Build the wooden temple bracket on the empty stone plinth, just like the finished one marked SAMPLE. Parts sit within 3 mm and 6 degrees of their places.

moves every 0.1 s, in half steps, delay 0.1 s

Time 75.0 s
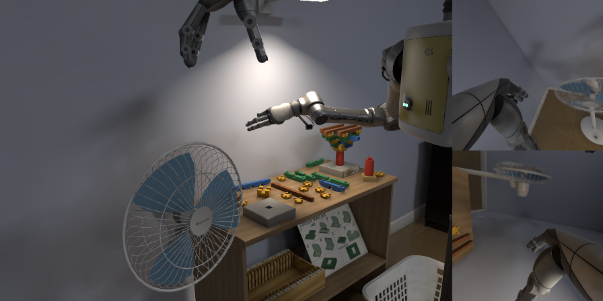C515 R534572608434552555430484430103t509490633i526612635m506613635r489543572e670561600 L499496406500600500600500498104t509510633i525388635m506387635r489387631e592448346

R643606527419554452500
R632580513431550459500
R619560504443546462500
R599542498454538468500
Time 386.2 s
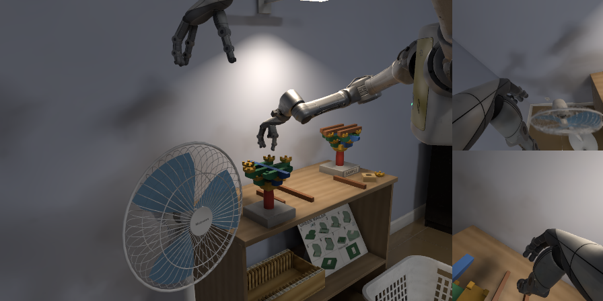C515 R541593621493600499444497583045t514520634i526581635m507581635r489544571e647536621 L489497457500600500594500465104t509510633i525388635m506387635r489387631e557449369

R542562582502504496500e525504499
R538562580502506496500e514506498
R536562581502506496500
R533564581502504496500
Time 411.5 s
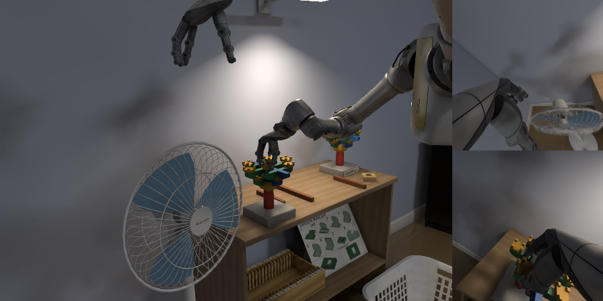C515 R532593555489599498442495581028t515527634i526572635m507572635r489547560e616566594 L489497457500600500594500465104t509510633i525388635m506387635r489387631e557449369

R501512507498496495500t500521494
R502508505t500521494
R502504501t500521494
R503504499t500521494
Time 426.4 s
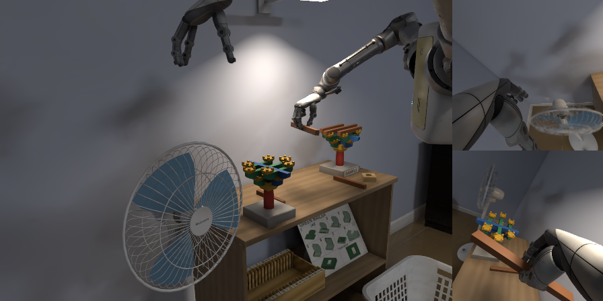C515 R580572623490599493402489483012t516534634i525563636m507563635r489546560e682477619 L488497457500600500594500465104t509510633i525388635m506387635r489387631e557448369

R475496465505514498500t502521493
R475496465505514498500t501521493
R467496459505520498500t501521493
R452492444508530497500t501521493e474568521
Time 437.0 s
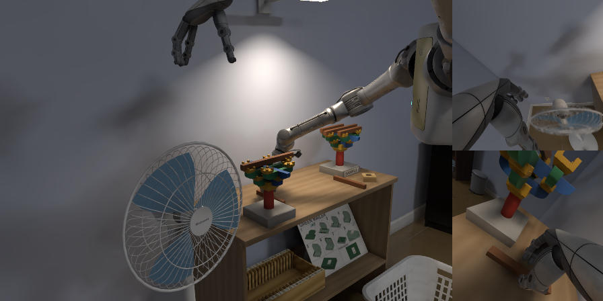C515 R543643618500600500417500444029t515528634i525573636m507573636r489544571e635548614 L489497457500600500594500465104t509510633i525388635m506387635r489387631e557449369

R501498498
hold
hold
R499498497
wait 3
R501504498
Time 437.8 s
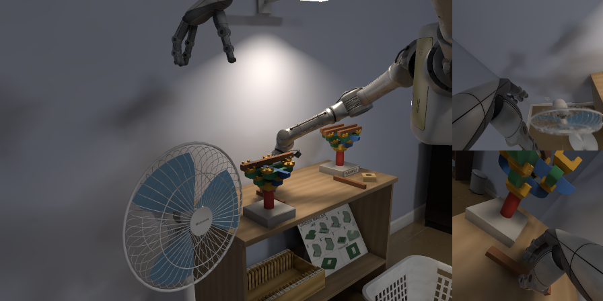C515 R542643618500600500417500444029t515528634i525573636m507573636r489544571e634548614 L489497457500600500594500465104t509510633i525388635m506387635r489387631e557449369

R501514498
R501524498
R503528499
R501522498
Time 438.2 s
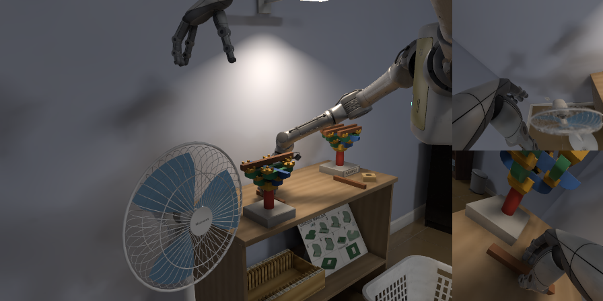C515 R542647618500600500417500444029t515528634i525573636m507573636r489544571e633550612 L489497457500600500594500465104t509510633i525388635m506387635r489387631e557449369

R501512498
Re488500496
hold
R501496498499500502500
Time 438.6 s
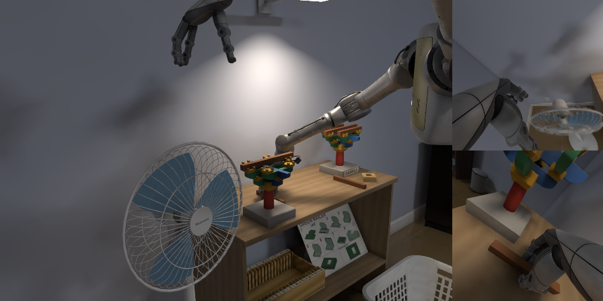C515 R542650618500600500417500444029t515528634i525573636m507573636r489544571e631552610 L489497457500600500594500465104t509510633i525388635m506387635r489387631e557449369

hold
R503498499
Rt500502500i500497500m500498500
Rt501505500i500494500m500494500
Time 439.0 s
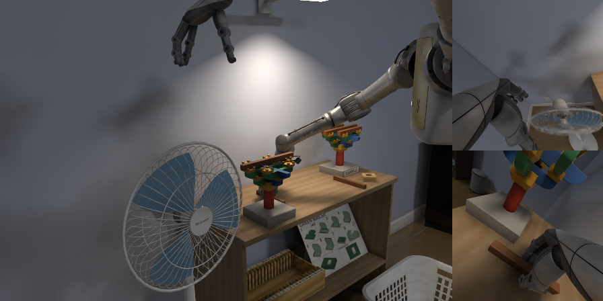C515 R542650618500600500417499444029t515528634i525573636m507573636r489544571e631552611 L489497457500600500594500465104t509510633i525388635m506387635r489387631e557449369

hold
Rt501504500i500494500m500494500
Rt501504500i500494500m500494500
Ri500494500m500494500
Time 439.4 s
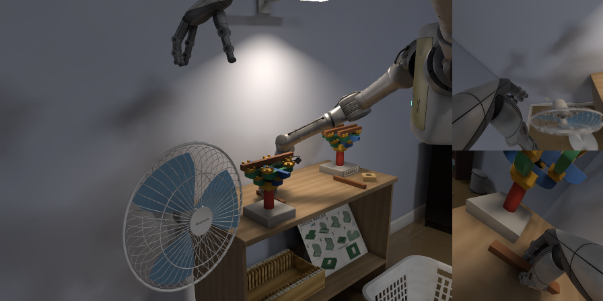C515 R542650618500600500417499444017t516533634i525566636m507566636r489544571e631552611 L489497457500600500594500465104t509510633i525388635m506387635r489387631e557449369

Rt500500499i500498499m500499499
Rt501508498i500496498m500496498
Rt502517495i499493497m499493496r500500497
Rt502523493i498490497m499490496
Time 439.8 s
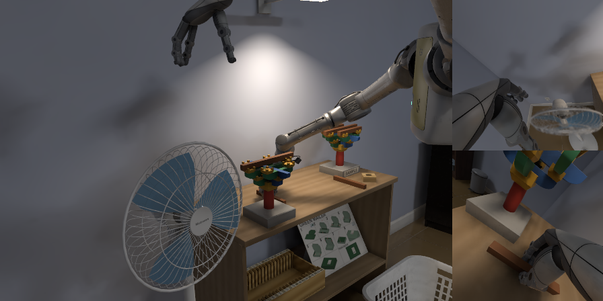C515 R542650618500600500417499444014t516533634i526564635m507564635r489544571e631552611 L489497457500600500594500465104t509510633i525388635m506387635r489387631e557449369

R501494498t502521493r500500497
R501482498t502521493i498489496r500500497
R501468498500502500500t502521493m499490495r500500497
R493450501500512500500t502520493r500501497
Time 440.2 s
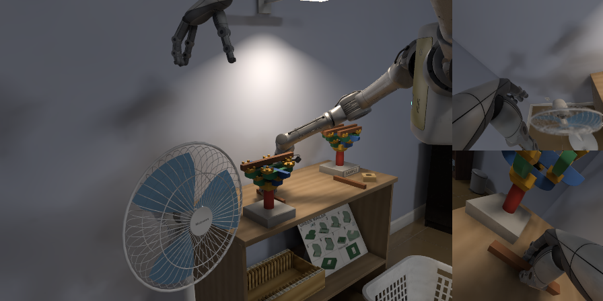C515 R542648618499600500417499444012t516535634i525564636m507564635r489544566e632552611 L489497457500600500594500465104t509510633i525388635m506387635r489387631e557449369

R480438504498524499500t502521493r500501497
R463430506497532501500t502521493r500501497
R450428506497538501500t502521493r500501497e485458517
R438428507497540501500t502521493e474462512
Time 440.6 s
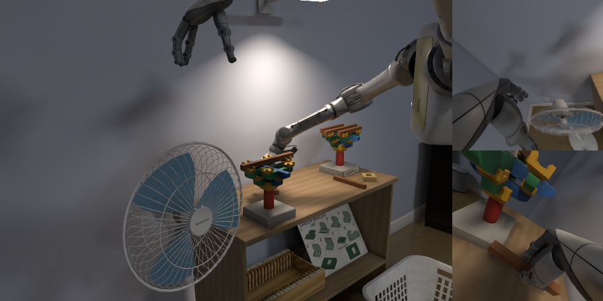C515 R536635619499600499408499460012t516535634i525563635m506563635r489545562e634544616 L489497457500600500594500465104t509510633i525388635m506387635r489387631e557449369

R433430509497540501500t502521493r500501498
R428430506497538501500t502521493
R426428505498540499500t501521493
R424426500500540500500t501521493
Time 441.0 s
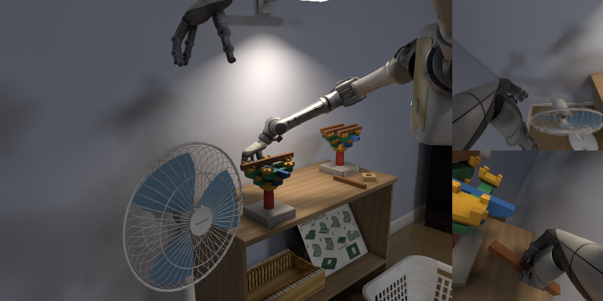C515 R521621621499600497401499488012t516535634i525563635m506563635r489546560e629538617 L489497457500600500594500465104t509510633i525388635m506387635r489387631e557449369

R424424495502540501500t501521493
R426418487503540499500t501521492m500491496
R432416479503540499500t501521492
R455414464503540499500t501521493
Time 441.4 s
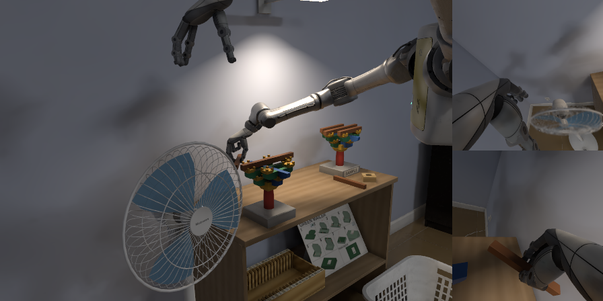C515 R505604620499600498401500517012t516535634i525563635m506564635r489546560e619536614 L489497457500600500594500465104t509510633i525388635m506387635r489387631e557449369

R485414450503540499500t501521493
R523430440504540500500t501521493
R555450436503540499500t501521493e514500507
R572470433501538498500t501521493
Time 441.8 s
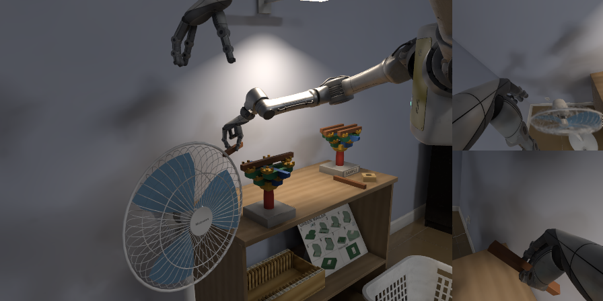C515 R504589609499600500411499545012t516535634i525563635m507564635r489546560e615535613 L488497457500600500594500465104t509510633i525388635m506387635r489387631e557449369

R574484434499538497500t501521493
R568494436499538497500t501521493
R563502438499538497500t501521493
R556506443499534497500t501521493
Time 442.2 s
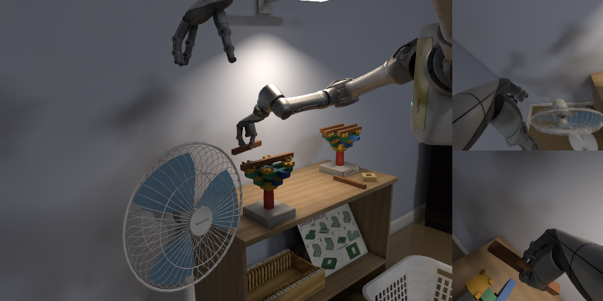C515 R518585596498600501427498568012t516535634i525563635m507564635r489546560e620538614 L489497457500600500594500465104t509510633i525388635m506387635r489387631e557449369

R548510453497528496500t501521493e492526485
R538512465497518496500t501521493e492516489
R526516475497510496500t501521493
R515512488499506497500t501521493
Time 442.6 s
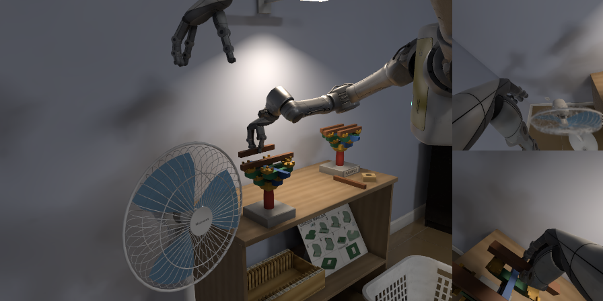C515 R526587587499600500440499580012t516535634i525563635m507564635r489546560e620544612 L489497457500600500594500465104t509510633i525388635m506387635r489387631e557449369

Rt500521493
Rt500521493
Rt500521493
Rt500521493
Rt500521493
Rt500521493
Rt500521493
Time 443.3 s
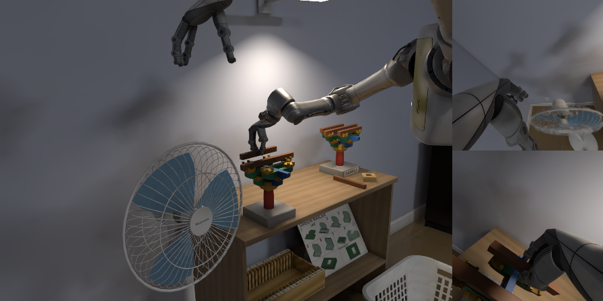C515 R528588587500600500442500581012t516535634i525563635m507564635r489546560e620545611 L489497457500600500594500465104t509510633i525388635m506387635r489387631e557449369

Rt500521493
Rt500521493
Rt500521493
R504498500t500521492
Rt500521492
Rt500521493
Rt500521493
Rt500521493
R501502498t500521493
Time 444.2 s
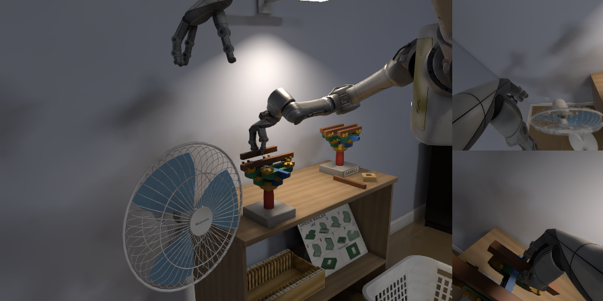C515 R528588587500600500442500581012t516535634i525563635m507564635r489546560e620545611 L489497457500600500594500465104t509510633i525388635m506387635r489387631e557449369

R500508500t500521493
R502512501498498499500t500521493
R502512501t500521493
R503510499t500521493
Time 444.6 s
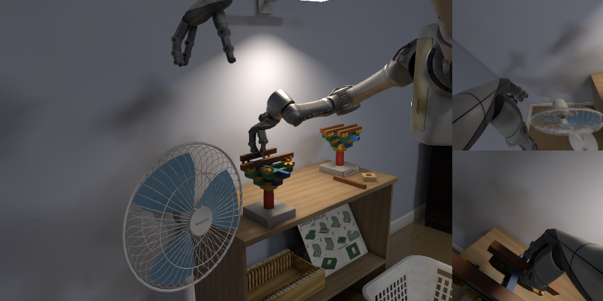C515 R528590587500600499441501581012t516535634i525563635m507564635r489546560e621546611 L489497457500600500594500465104t509510633i525388635m506387635r489387631e557449369

R503510499t500521492
R503510499t500521492
R503508499t499521493
R503506499t499521493
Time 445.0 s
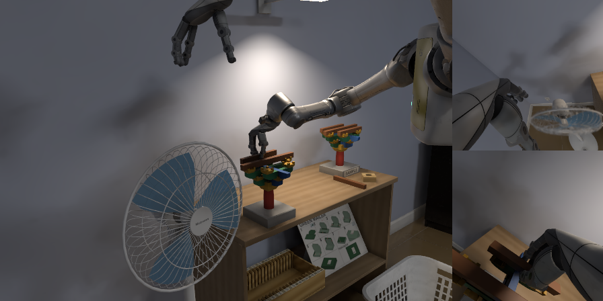C515 R528593587500600499441501581012t516535634i525563635m507564635r489546560e621547610 L489497457500600500594500465104t509510633i525388635m506387635r489387631e557449369

R503504499500502500500t499521493
R503504499t499521493
Rt499521493
Rt499521492
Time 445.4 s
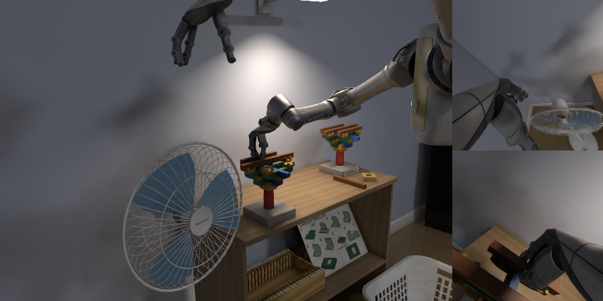C515 R528594587500600499442501581012t516535634i525563635m507564635r489546560e621548610 L489497457500600500594500465104t509510633i525388635m506387635r489387631e557449369

Rt499521492
Rt499521493
Rt499511497i499494498m500495498
Rt500500501i500499500m500499500
Rt500499500i500501500m500501500
hold
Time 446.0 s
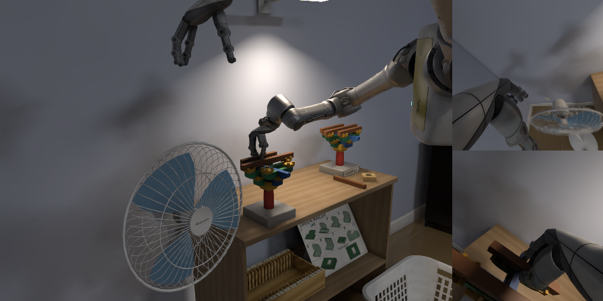C515 R528594587500600499442501581014t516533634i525564635m507564635r489546560e621548610 L489497457500600500594500465104t509510633i525388635m506387635r489387631e557449369

Rt500500499i500501500m500501500
Ri500501500m500501500
Rt499496500i500506500m500506500r500500501
Rt499494500i500509500m500509500r500498505
Rt499495500i500507500m500507500r500497507
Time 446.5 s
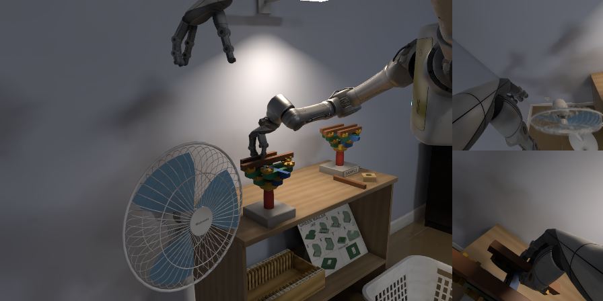C515 R528594587500600499442501581019t515532634i526567636m507567635r489546560e621548610 L489497457500600500594500465104t509510633i525388635m506387635r489387631e557449369

Rt500499500i500503500m500503500r500497507
Rr500499506
hold
R503492499
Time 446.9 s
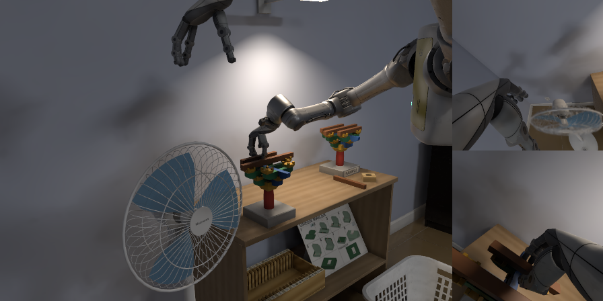C515 R528594587500600499442501581029t515528634i526573636m507574635r489543569e621548610 L489497457500600500594500465104t509510633i525388635m506387635r489387631e557449369

R504480497r500500501
R507464504499498502500
R513452518498496504500
R529452541494488508500e553458538
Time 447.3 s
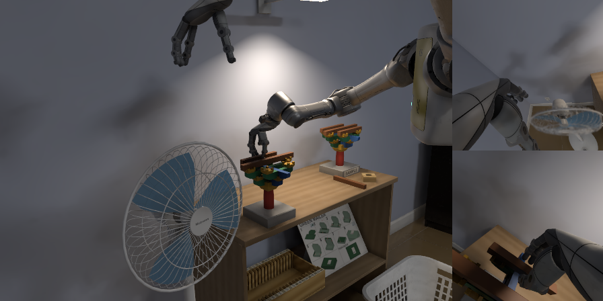C515 R528590587500600499441501581029t515528634i526573636m507574635r489543571e621546611 L489497457500600500594500465104t509510633i525388635m506387635r489387631e557449369

R543460566489478512500
R553476587488472519500
R555498590489470521500
R559516588490470524500
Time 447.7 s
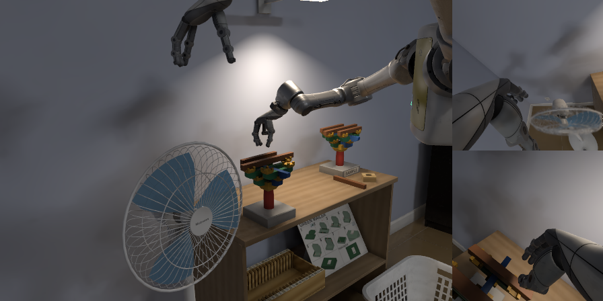C515 R535583599492599492431500572029t515528634i526573636m507574635r489543571e640537620 L489497457500600500594500465104t509510633i525388635m506387635r489387631e557449369

R563532583494472526500e627462510
R571544576498474526500
R578552568501478525500
R581558557501490525500
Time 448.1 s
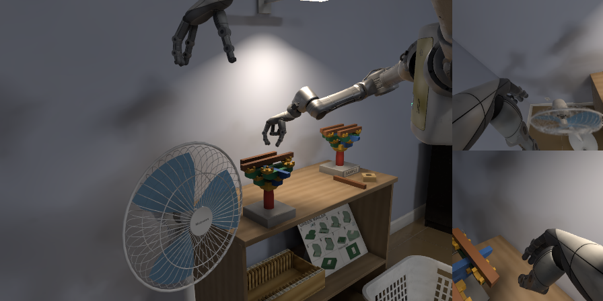C515 R547588616478596485418490556029t515528634i526573636m507574635r489543571e667528623 L489497457500600500594500465104t509510633i525388635m506387635r489387631e557449369

R581560548498510521500
R580558540495526518500
R576554536495534515500
R574552531494538513500
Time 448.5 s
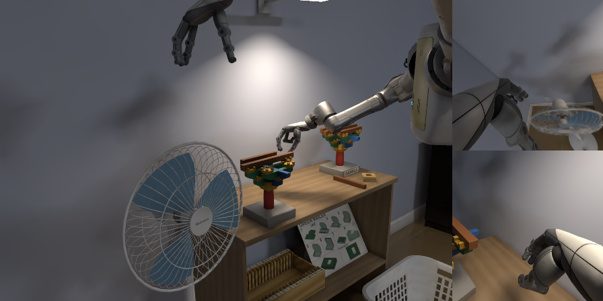C515 R562600627463592485422478559029t515528634i526573636m507574635r489543571e687538615 L489497457500600500594500465104t509510633i525388635m506387635r489387631e557449369

R570548526495540511500
R569544523495540511500
R565540522496540509500
R564538519496540504500
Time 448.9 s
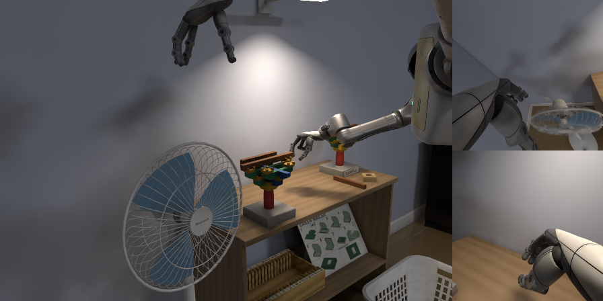C515 R577609634452587492443476579029t515528634i526573636m507574635r489543571e700556599 L489497457500600500594500465104t509510633i525388635m506387635r489387631e557449369

R562536515496540504500e521560428
R560534514496540503500e514554431
R558532514495540502500
R555530514493540501500
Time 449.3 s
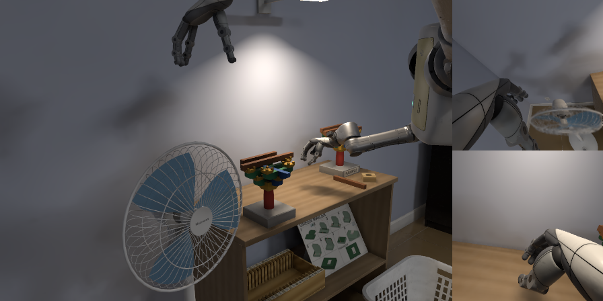C515 R589616639449586503468477592029t515528634i526573636m507574635r489543571e706569584 L489497457500600500594500465104t509510633i525388635m506387635r489387631e557449369

R556528513494540499500
R555526512495540497500
R553526511495540497500
R552524513494538495500e484528465
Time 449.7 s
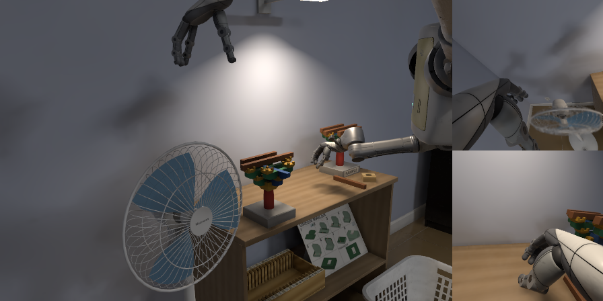C515 R601622642451586514495482598029t515528634i526573636m507574635r489543571e706577572 L489497457500600500594500465104t509510633i525388635m506387635r489387631e557449369

R551524510494538495500e482524473
R551522510494540495500e479524476
R548522511493540492500
R548522511491538491500
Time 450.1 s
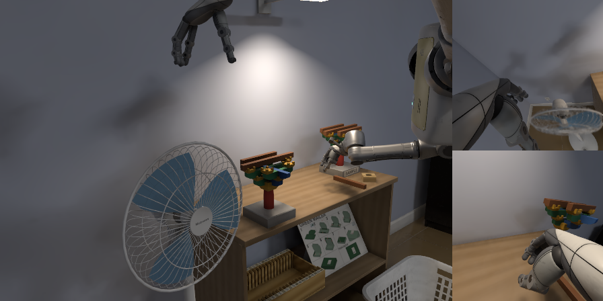C515 R612627646458588522522486597029t515528634i526573636m507574635r489543571e704582565 L489497457500600500594500465104t509510633i525388635m506387635r489387631e557449369

R548520511491538491500
R548520511492538489500
R546520510492538489500
R546520510492538489500e463516502
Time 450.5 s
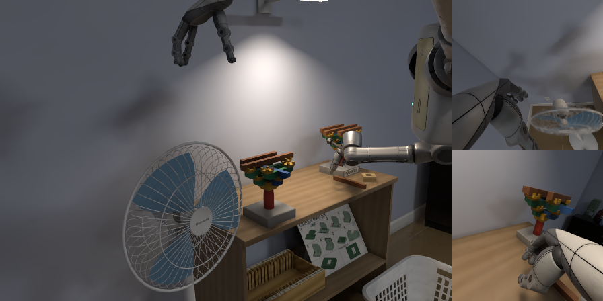C515 R622632649470592526546490588029t515528634i526573636m507574635r489543571e698586562 L489497457500600500594500465104t509510633i525388635m506387635r489387631e557449369

R549522509493538487500e463512506
R548522511491538487500e462512508
R548522511491536487500
R546520512493534487500
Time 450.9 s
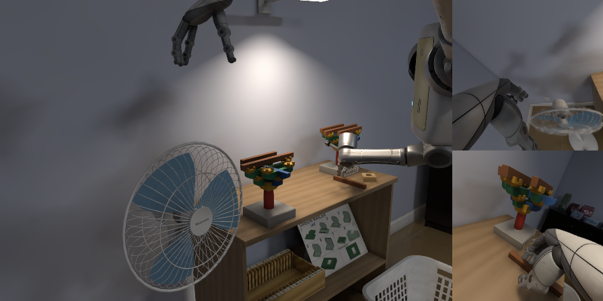C515 R633636651485595527568490573029t515528634i526573636m507574635r489543571e691589562 L489497457500600500594500465104t509510633i525388635m506387635r489387631e557449369

R540520509495530488500
R533518505497524492500
R525516504498518495500
R517512502499510497500
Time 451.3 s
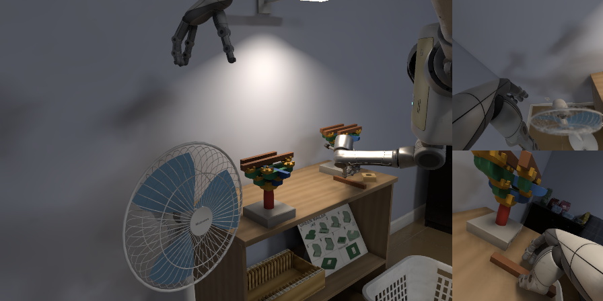C515 R642640654498597525581487558029t515528634i526573636m507574635r489543571e685591564 L489497457500600500594500465104t509510633i525388635m506387635r489387631e557449369

R509504500
R504498497500502500500
R501498498
hold
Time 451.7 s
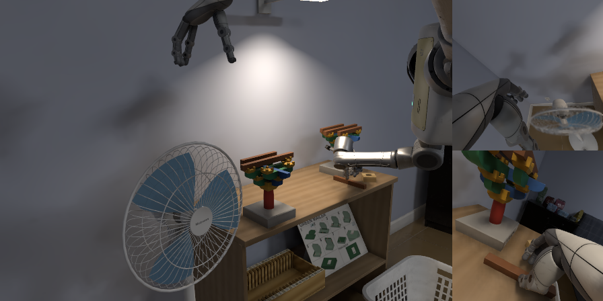C515 R644642654500597525583486554029t515528634i526573636m507574635r489543571e684591564 L489497457500600500594500465104t509510633i525388635m506387635r489387631e557449369

hold
hold
R498506499
R496512500500502500500
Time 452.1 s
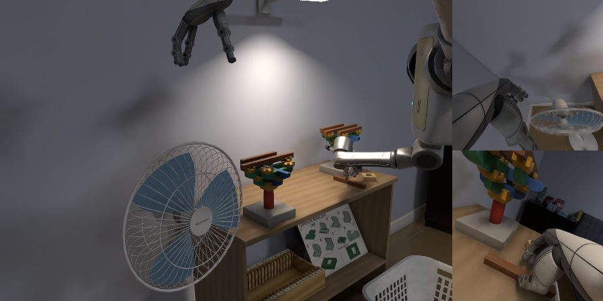C515 R644642654500597525583486554029t515528634i526573636m507574635r489543571e683591564 L489497457500600500594500465104t509510633i525388635m506387635r489387631e557449369

R497518501
R500520500
R501522498
R501520498
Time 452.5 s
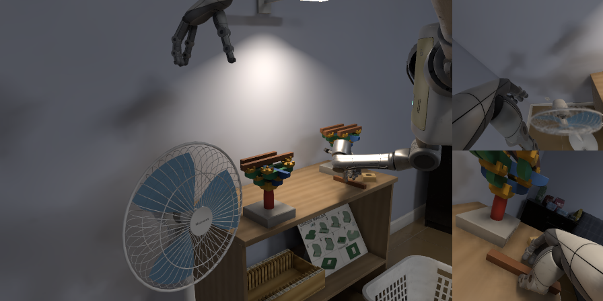C515 R643647654500597525584486553029t515528634i526573636m507574635r489543571e681592564 L489497457500600500594500465104t509510633i525388635m506387635r489387631e557449369

R503514499
R503510499
hold
hold
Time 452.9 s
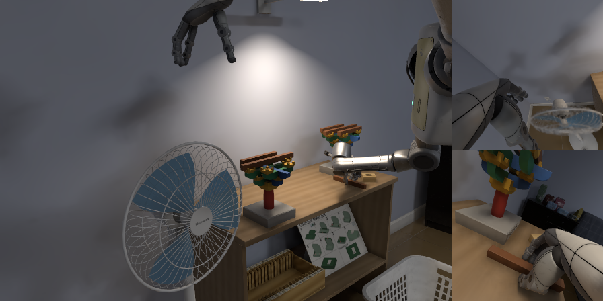C515 R643649654500597525584486553029t515529634i526573636m507574635r489543571e680592564 L489497457500600500594500465104t509510633i525388635m506387635r489387631e557449369

hold
Ri500498500m500498500
Rt500503501i500494500m500495500
Rm500495500
Rt501504501i500494500m500495500
Rt501506500i500494500m500495500
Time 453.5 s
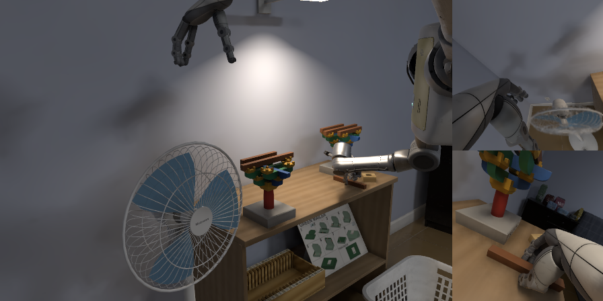C515 R643649654500597525584487553023t515530635i526569636m507570636r489543571e680592564 L489497457500600500594500465104t509510633i525388635m506387635r489387631e557449369

Rt501506500i500494500m500495500
Rt501506500i500493500m500494500
Rt501504499i500497499m500499499
Rt501512496i499494497m500496497r500501499
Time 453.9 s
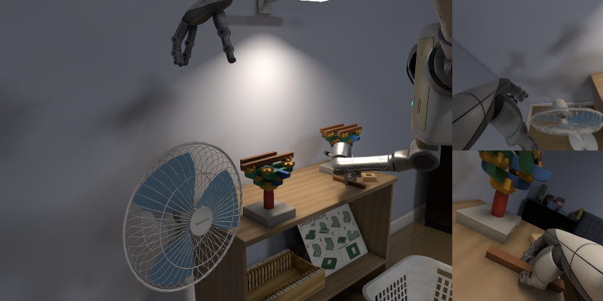C515 R643649654500597525584487553015t516533635i526564637m507565636r489543571e680592564 L489497457500600500594500465104t509510633i525388635m506387635r489387631e557449369

Rt502520493i498491496m499493496r500500497
R501500498t503524492i497489496m499490496
R501488498t502523492r500500497e504496506
R498472499t502522492i497488496r500500497e505496507
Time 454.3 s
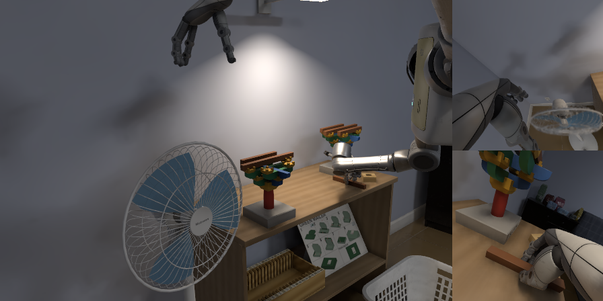C515 R643650654500597525584487553013t516535634i526564636m506564635r489543569e680592563 L489497457500600500594500465104t509510633i525388635m506387635r489387631e557449369

R479454496t502519493i498489496m500492496r500500497e494498508
R458440490499498502500t501516495i499491497m500494497r500501497e482502509
R438430485499490502500t501518494i499490496m500493497r500501497e481500511
R428424482499478502500t502520493i498489496m500492496r500501497e487496513
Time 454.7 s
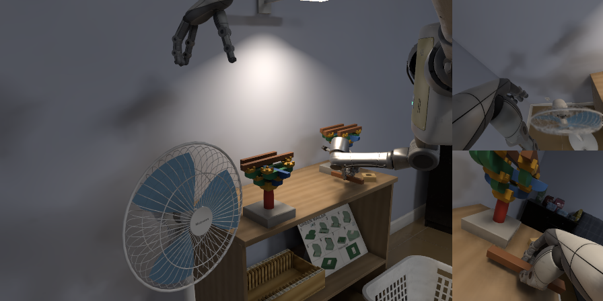C515 R639641653499597524584487553013t516535634i525564636m507564635r489544565e680592565 L489497457500600500594500465104t509510633i525388635m506387635r489387631e557449369

R424422482499470502500t502523492i498488496m500491496r500501497e494494517
R424424482498466504500t502523492e494492521
R424426482498464504500t502522492r500501498e492492525
R421426483499462502500t502522492r500502499e487490529
